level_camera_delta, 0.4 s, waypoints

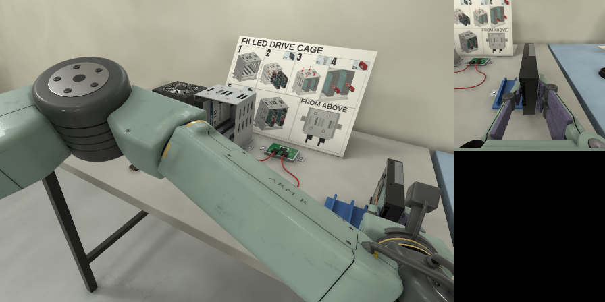R 261 283 287, 47 36 81, 87 0 -50, 25. Base. Camera 368, 2 51 86, 100 -4 0

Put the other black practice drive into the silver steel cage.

R500471500501499499475 B500500500
